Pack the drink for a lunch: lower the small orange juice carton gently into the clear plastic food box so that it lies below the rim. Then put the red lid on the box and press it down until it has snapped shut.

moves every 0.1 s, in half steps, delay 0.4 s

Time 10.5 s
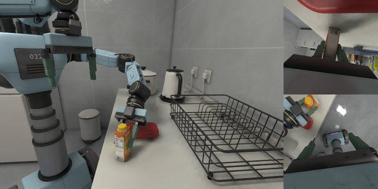C518 R450526351500600500436500423110e381482324 L486577341477563426595500470038e478519450

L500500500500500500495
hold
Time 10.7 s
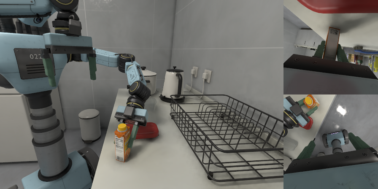C518 R450526351500600500436500423110e381482324 L486577341477563426595500470036e478519450

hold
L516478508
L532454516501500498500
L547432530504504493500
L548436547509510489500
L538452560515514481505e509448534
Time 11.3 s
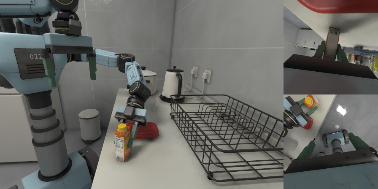C518 R450526351500600500436500423110e381482324 L486576342476563426595500470036e478519450

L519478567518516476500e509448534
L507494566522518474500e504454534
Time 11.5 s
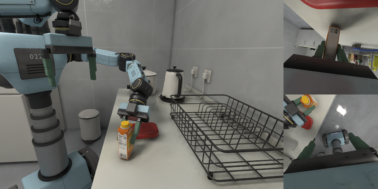C518 R450526351499600500436500423110e381482324 L491570344477564426595499470037e479515453

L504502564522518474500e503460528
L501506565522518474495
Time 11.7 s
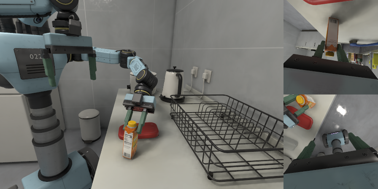C518 R450526351500600500436500423110e381482324 L496563349477567430594496465038e480510456

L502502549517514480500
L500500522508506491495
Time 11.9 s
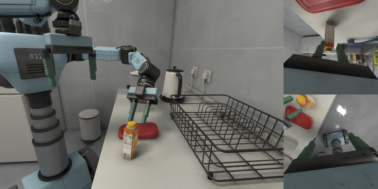C518 R450525351500600500436500423110e381482324 L497562357480574436591489459035e481505460

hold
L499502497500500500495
